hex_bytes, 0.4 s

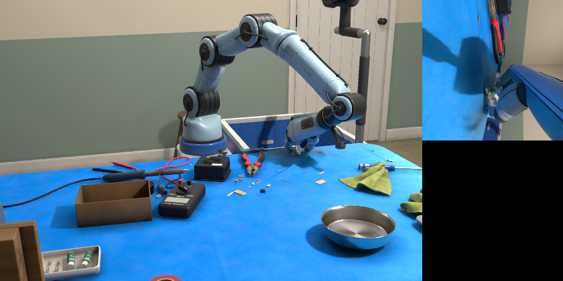R 275 482 1460, 7 70 71, -99 0 10, 17, tips 17 31 148, 17 80 150, 7 52 88, -12 48 79, -26 46 71. Camera 497, -1 29 96, 100 3 0

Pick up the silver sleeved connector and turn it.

7E38017EB800800800EA67FD8457FC7FF7CD7F7800800800800800800800800800
